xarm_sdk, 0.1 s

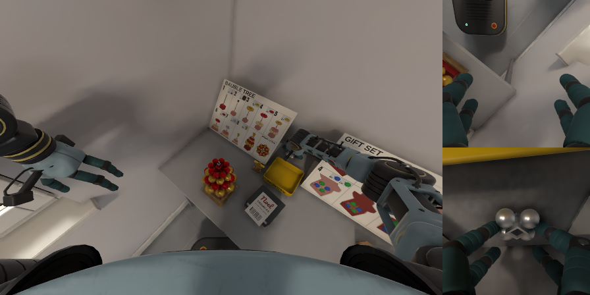R 583 -400 27, 33 -33 -88, 71 71 0, 39, tips 19 -27 131, 19 29 131, -19 29 131, -19 -29 131. L 275 330 346, -1 -1 -100, -3 100 -1, 103, tips 19 60 131, 19 -60 131, -19 -59 131, -19 59 131. Base. Head 0 54. Camera 126 0 700, 58 0 -81, 0 -100 0
right.set_servo_cartesian([583.1, -400.3, 27.0, 179.8, 28.0, 134.9])
right.set_gripper_position(300)
right.move_thumb(18.5, -26.9, 131.3)
right.move_index(18.6, 28.7, 131.4)
right.move_middle(-18.6, 28.6, 131.3)
right.move_ring(-18.6, -28.6, 131.2)
left.set_servo_cartesian([275.3, 329.9, 345.7, -179.5, -0.3, -178.3])
left.set_gripper_position(787)
left.move_thumb(18.7, 59.8, 131.1)
left.move_index(18.6, -59.8, 131.1)
left.move_middle(-18.6, -58.9, 131.3)
left.move_ring(-18.6, 59.0, 131.2)
base.move(0.0, 0.0, 0.0)
head.move(0.0, 54.3)

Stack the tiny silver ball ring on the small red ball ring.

right.set_servo_cartesian([583.3, -400.7, 24.3, 179.7, 28.0, 134.9])
right.set_gripper_position(149)
right.move_thumb(18.5, -20.4, 129.3)
right.move_index(18.6, 18.1, 128.8)
right.move_middle(-18.6, 18.0, 128.7)
right.move_ring(-18.6, -18.0, 128.7)
left.set_servo_cartesian([275.0, 329.9, 345.7, -179.5, -0.3, -178.3])
left.set_gripper_position(788)
left.move_index(18.6, -60.0, 131.1)
left.move_middle(-18.6, -59.0, 131.3)
left.move_ring(-18.6, 59.3, 131.1)
base.move(-0.2, 0.0, 0.0)
